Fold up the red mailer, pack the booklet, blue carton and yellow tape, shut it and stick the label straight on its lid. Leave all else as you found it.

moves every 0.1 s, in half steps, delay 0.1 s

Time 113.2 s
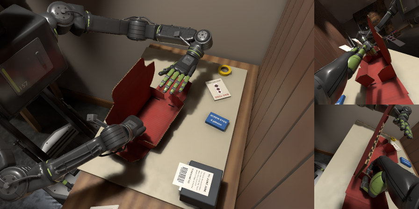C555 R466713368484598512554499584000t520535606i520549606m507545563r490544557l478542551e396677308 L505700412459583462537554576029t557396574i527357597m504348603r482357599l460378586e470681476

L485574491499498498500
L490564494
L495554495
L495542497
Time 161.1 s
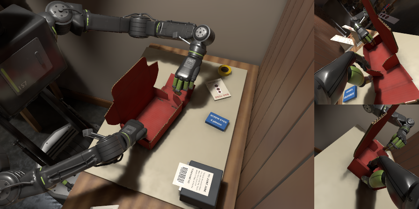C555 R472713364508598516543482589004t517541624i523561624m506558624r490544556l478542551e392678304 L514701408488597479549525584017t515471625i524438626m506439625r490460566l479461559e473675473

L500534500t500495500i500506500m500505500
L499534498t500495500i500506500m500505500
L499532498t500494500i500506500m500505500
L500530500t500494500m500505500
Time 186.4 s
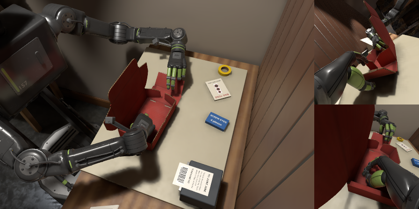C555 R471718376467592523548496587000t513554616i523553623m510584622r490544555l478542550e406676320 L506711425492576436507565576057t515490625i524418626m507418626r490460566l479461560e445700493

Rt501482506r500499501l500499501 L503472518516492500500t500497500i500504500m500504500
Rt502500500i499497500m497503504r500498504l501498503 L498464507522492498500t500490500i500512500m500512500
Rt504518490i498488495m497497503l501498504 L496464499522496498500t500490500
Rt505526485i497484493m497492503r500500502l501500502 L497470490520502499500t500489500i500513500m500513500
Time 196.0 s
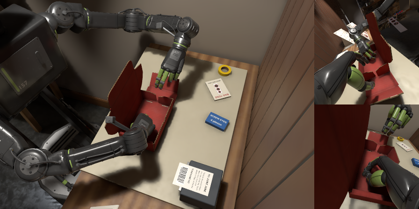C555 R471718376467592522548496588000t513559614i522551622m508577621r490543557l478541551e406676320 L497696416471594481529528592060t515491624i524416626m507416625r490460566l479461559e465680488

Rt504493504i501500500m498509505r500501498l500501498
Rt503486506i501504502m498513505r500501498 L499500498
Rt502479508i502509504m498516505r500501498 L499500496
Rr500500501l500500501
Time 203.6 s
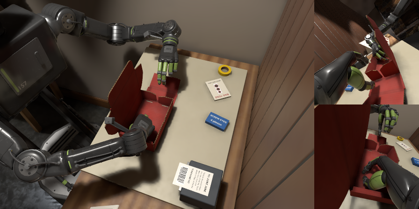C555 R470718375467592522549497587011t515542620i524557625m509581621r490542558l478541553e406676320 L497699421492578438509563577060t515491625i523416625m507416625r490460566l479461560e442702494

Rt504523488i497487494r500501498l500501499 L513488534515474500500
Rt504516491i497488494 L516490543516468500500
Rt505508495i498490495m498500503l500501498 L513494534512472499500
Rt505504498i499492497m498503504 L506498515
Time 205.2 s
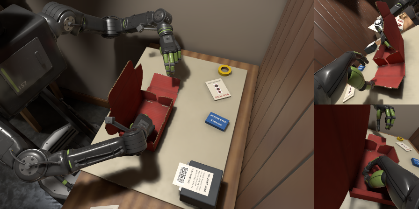C555 R470718376467592522548496587001t515551618i523555624m509578621r490542558l478541553e406676320 L503699434510585449483552584060t515491625i523416625m507416625r490460566l479461560e434700503

Rt504508495i497490495m498500503 L508538516504486501500
Rt504502499i498494498m498503503l500500499 L504536507502492501500
Rt503499501i498496499m498504504r499500499 L501518502
Rt504497502i499498499m498506504
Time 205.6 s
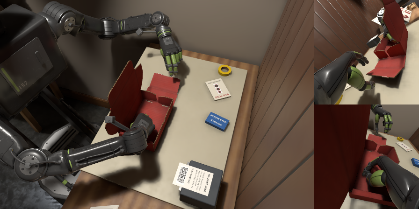C555 R471718376467592522548496587000t513559614i522551622m508577621r490543557l478542551e406676320 L505706439515587452474550582060t515491625i523416625m507416625r490460566l479461560e429702504

Rt503491504i500501500m498509504r500501498l500501498
Rt502484506i501505502m498513504r500501498
Rt502479507i502509503m498516504r500501498
Ri502508503r500500501l501499502
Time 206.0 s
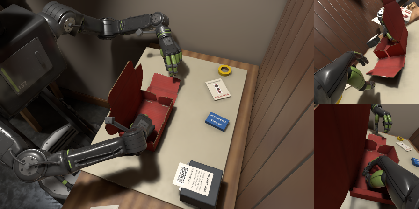C555 R470718375467592522549496587001t513551617i523554623m508580621r490543555l478543550e406676320 L505706439515587452474550582060t515491625i523416625m507416625r490460566l479461560e429702504

Rt501490503r500499503l501498503 L503498497
Rt501509497i499494498m498507504r500498505l501498504
Rt504523490i497486494m498499503r500499503
Rt505531484i496483492m498494502r499500500l501500500
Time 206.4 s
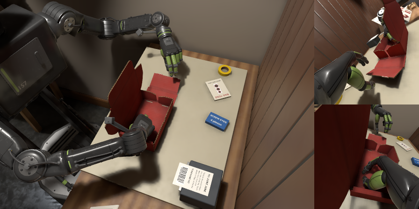C555 R470718375467592522549497587010t515543620i524556624m509581621r490542558l478541553e406676320 L505705438515587452474550582060t515491625i523416625m507416625r490460566l479461560e429702504

Rt504523487r500501498l500501499
Rt504517490i498487494m498497503l500501498
Rt505511493i499488494m498499503r500501498
R494526491t505507496i499490496m498501504
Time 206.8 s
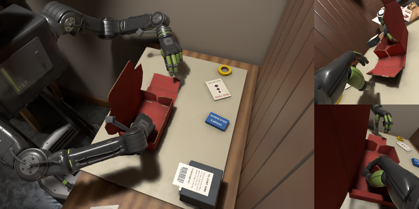C555 R471718376467592522548496587000t513557614i522553623m508577621r490543557l478541552e406676320 L505706439515587452474550582060t515491625i523416625m507416625r490460566l479461560e429702504

Rt504501500i499496499m498503504 L498510494
Rt503497502i499499500m498506504r500501498l500501499 L496532493500502500500
Rt503491505i499502501m498510505l500501498 L496542491
Rt502484507i501506503m498513505r500501498 L494534487500504500500
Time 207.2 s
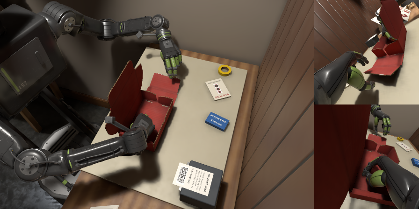C555 R471718376467592522548496587000t514558614i523551622m508578621r490543556l478542551e406676320 L505709438514587452474550583060t515491625i523416625m507416625r490460566l479461560e428703503

Rt501479508i502509504m498516505l500501499 L494522479502506499500
Rt501481506i502508503r500499501l501499501 L493512475
Rt501493501i500502500m498513504r500498504l501498503 L490504472500506500500
Rt501507497i499494497m498507504l501498504 L488500470500508500500
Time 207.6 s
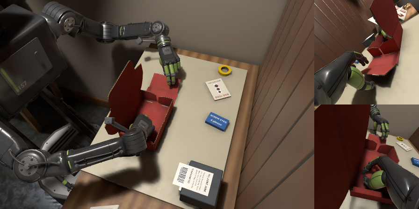C555 R470718375467592522549496587014t515541621i524560626m509581621r490543555l478542550e406676320 L503714433513587452477550584060t515491625i523416625m507416625r490460566l479461560e427705501

Rt503521491i498488495m497500504 L490496470500510500500
R496524499t505529486i497485493m497495503r500501500l500501500 L490490470500512500500
Rt504522488r500501498 L491480473500512500500
Rt504515491l500501498 L491468475500512500500
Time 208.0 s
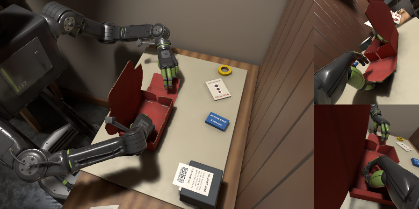C555 R470718376467592522549496587000t515553617i524554623m508578621r490542558l478541553e406676320 L501714428510587451483550585060t515491625i523416625m507416625r490460566l479461560e430705500

R494526491t504507496i498491496m498501503 L493458473500512500500
Rt504502499i498494498m498503504 L493450473500510500500
Rt504500500i498495498m498505504 L492448469500512500500
Rt503496502i499498499m498507504r499501498l500500499 L488450462500516500500t500499499
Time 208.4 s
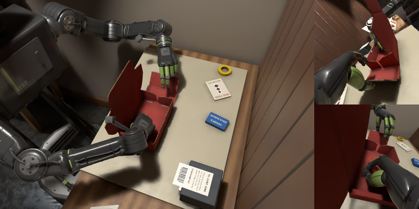C555 R471718376467592522548496587000t514559614i523552622m508577621r490543556l478542551e406676320 L499705423506587451490550586061t515491625i523416625m507416625r490460566l479461560e436703499

Rt502490504i500502501m498510504l500501498 L485452452500518500500
Rt502483507i501506503m498514505r500501498 L484458446500522500500
Rt501480507i502508503m498516504 L483466443499524502500
Rr500499502l501499502 L484476438499526502500t501497500
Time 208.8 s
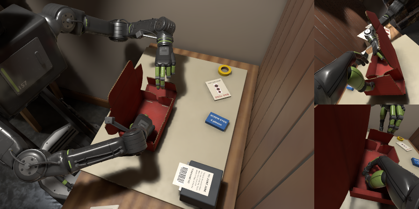C555 R470718375467592522548496587006t514547619i523556624m508580621r490544554l478543549e406676320 L495694412498587451505549587062t514493624i523416625m507416625r490460566l479461560e445699495

Rt501497501i500501500m498512505r500498504l501498504 L482484439498520501500
Rt502512495i498492497m498505504r500498504 L483492444499510498500t501496501
Rt503525488i497485494m497498504 L487498460500504500500
Rt504528485i497484493m497495503r500501499l501500500
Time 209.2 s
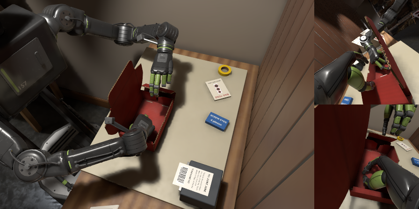C555 R470718375467592522548496587012t515542620i523557624m509581621r490542558l478541553e406676320 L491692401492587451515550586061t515492624i523416625m507416625r490460566l479461560e453698487

Rt504520489l500501499 L499500496
Rt505513493i498488494r500501498l500501498
Rt505505497i498492496m498501503
Rt504502499i498495497m498503503 Lt500499500
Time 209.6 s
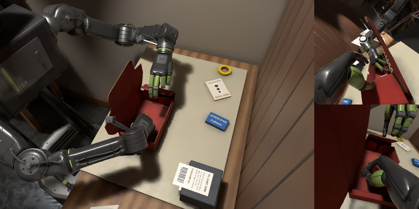C555 R471718376467592522548496587000t514560613i523550621m508576621r490543557l478542552e406676320 L490692400491587451515550585059t515490625i523416625m507416625r490460566l479461560e454698486

Rt503498501i499498499m498505504r500500499
Rt503495503i499500500m498507504r500501498l500501499
R494524493t502488505i501504502m498511504l500501498 Lt499500500
Rt502481508i502508504m498515505r499501498 L499500496
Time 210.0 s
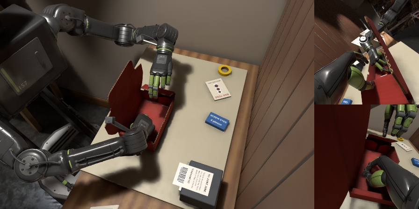C555 R470718376467592522548496587000t513557615i522551622m509578621r490543555l478542550e406676320 L490692399491587451515550585059t515490625i523416625m507416625r490460566l479461560e454698486

Rt502479508i502509504m498516505r499500500l501500500
Rt501484505r500499502l501499502
Rt501503499i500497499m498509505r500498504l501498504
Rt502517493i498489496m497502504 Lt500500499
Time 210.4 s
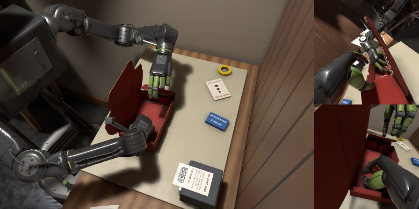C555 R470718375467592522549497587016t515540621i524560626m509581621r490543556l478542551e406676320 L490691399491587451515550585060t515490625i523416625m507416625r490460566l479461560e454698486

Rt504529484i497483492m497495502r500500501l500500501 L503498505t500495499i500506500m500506500
Rt504524486i497487493r500501499l500501499 L512486538504494499500t500488500i500512500m500512500
Rt504516491i497489494r500501498 L524474574508486498500t500488500i500512500m500512500
Rt504506498i498493497m498500504l500500499 L522480575510488499500t501489499i500504499m500504499r500500499l500500499
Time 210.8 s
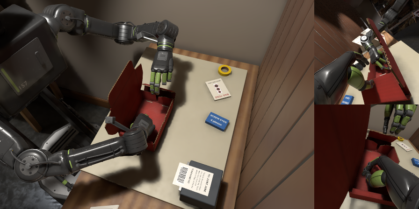C555 R471718376467592522548496588000t514559613i523551622m508577621r490543557l478542552e406676320 L492690405493588453512548587045t515484624i524424626m507424625r490460566l479461560e453697488

Rt504504499i499494498m498502504 L509492535506494500500t501484497i499505499m500505498r500500497l500500498
Rt504502499i499496498m498504504 Lt501488498i500505499m500504499l500500497
Rt504499501i499497499m498505505l501500499 Lt501491498m500505499r500500497
Rt503494504i499500500m498508505r500501498l500501498 Lt499509502i501499501m500499502r500500502l500500502
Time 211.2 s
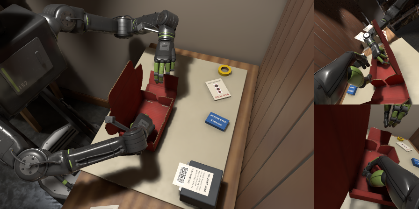C555 R471718376467592522548496587000t514559614i523551622m508577621r490543556l478541551e406676320 L494688413495589455508545589024t516469622i523430625m506430624r490460564l479461558e452693494

Rt502487506i500504502m498511505 Lr500500502l500500502
Rt501480507i501508503m498515504r500501498l500501498 Lt499507502i500499500m500500501r500500503l500500502
Rt501480506i502508503m498516504r500500501l501500501 L509502525504496501500t500498500i500501500r500500501
Rr500499503l501499503 L520504559512490499500t500499500r500500501
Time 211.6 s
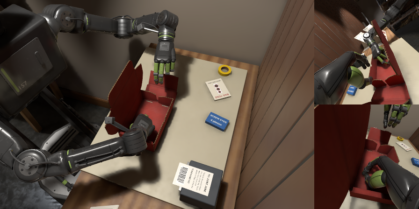C555 R470718375467592522549496587009t514545620i523557625m509580621r490544554l478543549e406676320 L494688413495589456508545589031t515476624i524430625m507430625r490460566l478461559e452693494

Rt501501500i500499499m498510504r500498504l501498504 L526506582516488498500
Rt502515494i498490496m497503504 L527508586516488500500t500500501i500501500m500501500
Rt505528487i496484493m497496503 L528524582516482500500t500497500
Rt505526485i497486493m497495502r500501499l500501499 L526546576519478501500t500500501
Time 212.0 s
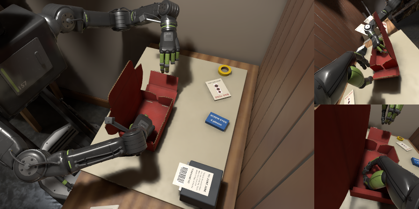C555 R470718375467592522549497587010t515544620i524556624m509580621r490542558l478541553e406676320 L499690428499593464501536593029t515475624i524431625m506431625r490460566l478461559e448689502

Rt504519489m498497503r500501498 L518574551515482500500t500501500
Rt505514492i498488494m498499503l500501498 L508592521t500501500
Rt505507496i498491496m498501503 L502570501
Rt504504499i499493498m498503504r500500499 L501530496
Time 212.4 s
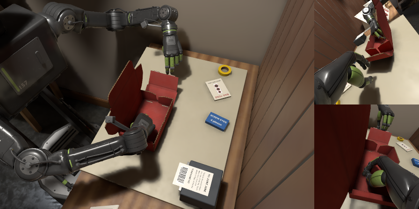C555 R471718376467592522548496587000t513558614i522552622m508576621r490543557l478542551e406676320 L504707440503596472490528596028t515475624i524431625m506432625r490460566l478461559e441692506

Rt504502499i499494498m498504504 L499504496
Rt504497502i499497499m498506505r500501498l500501499
Rt503491504i500501500m498510504l500501498 Lt500501500
Rt502484506i501505502m498514504r499501498 L496506486498502501500
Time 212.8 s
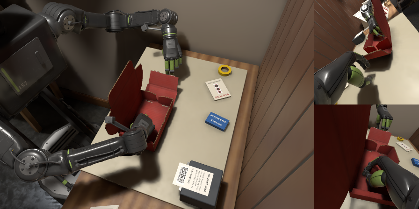C555 R470718376467592522548496587000t513556616i522552622m508578621r490543555l478542550e406676320 L504708440503596473490528596028t515474624i524431625m506432625r490460566l478461559e440693505

Rt501480507i502508503m498516504 L490514472496504501500t500502500i500498500m500498500
Rt501483506r500499502l501499502 L488510464494508500500
Rt501499500i501500500m498510504r500498504l501498504 L488496464489512499500t500502500i500498500m500497500
Rt502514494i498491496m498503504 L486486464484516500500t500503500i500497500m500496500
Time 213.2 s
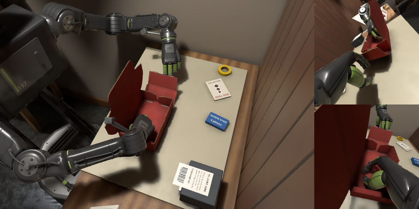C555 R470718375467592522549497587014t515541621i524560625m509581621r490543555l478542550e406676320 L501710434502595469494531595031t515476624i524430625m506430625r490460566l478461559e440695503

Rt505527486i496483492m498496503 L485480467479518499500i500498500
Rt505526486i497486493m497495503r500501499l500501500 L483482467475518500500t500505500i500496500m500494500
Rt504519489l500501499 L483484465471520501500t500502500i500498500
Rt505513492i498488495m498499503r500501498l500501498 L482486461476520502500t500505500i500495500m500491500
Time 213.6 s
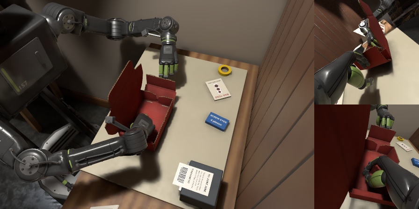C555 R471718376467592522548496587000t514557615i523554622m508577621r490542558l478541553e406676320 L498706427497588454506547588039t515480624i524426625m506425625r490460566l478461559e441699499

R494526491t504505497i498492497m498501503 L482486457484520502500t500502500i500498500m500494501
Rt504501500i498495499m498503504 L484488455492522502500t500505500i500493500m500495500
Rt503499501i498497499m498505504 L487490452499522502500t501503500m500501500
Rt503495503i499499499m498507504r500501498l500501499 L490494453500514500500i500494500
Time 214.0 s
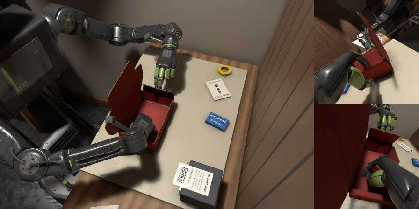C555 R471718376467592522548496587000t514558614i523551622m508577621r490543556l478542551e406676320 L494703418487583446519556581049t514484624i523423625m506418625r490460566l478461559e444702492

Rt502489505i501503501m498511504l500501498 L488498456t500497500i500500501
Rt502482507i502507503m498515505r500501498 L487504460t500498500i500499500
Rt501479508i502509504m498516505r500500499l501500500 L488508464500500500500t500490499i500504500m500504499r500500499l501500499
Rt501483506r500499502l501499503 L490512472506500498500t501481496i500509498m500509498r500500497l501499498
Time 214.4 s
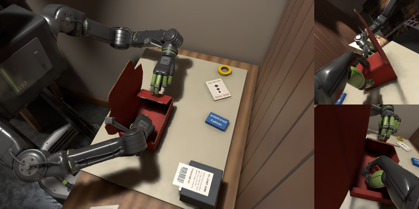C555 R470718375467592522548496587006t514547619i524556624m509580621r490544554l477543549e406676320 L491703409485583446523556580047t515483624i523421625m506420625r490460566l478461559e447703487

Rt501499500i500499500m498511505r500498504l501498504 L494516479515500496500t502474493i499514498m500513497l501499497
Rt502513494i498491496m498504504 L496518486527500493500t502479494i499513498m500511498r500500497
Rt504525487i497485493m497498503 L496518486533500491500t501488498i499505500m500505500r500500497l500500498
R495524497t504526486i497486493m497497503r500501499l500500499 L496522486533500491500t501496500i500498501m500498501r500500497l500500498
